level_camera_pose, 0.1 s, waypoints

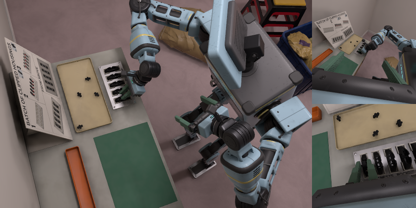R 37 1457 753, -50 84 -19, -34 1 94, 18. L 259 1056 507, -54 54 64, 76 -2 66, 110. Base. Camera 1515, 12 89 44, 99 -13 0
R509864438450584481466501594018 L565764377446554564576498566110 B500500500

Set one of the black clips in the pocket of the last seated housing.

R509866439450584481466501594012 L565764377446554564575498566110 B499500500
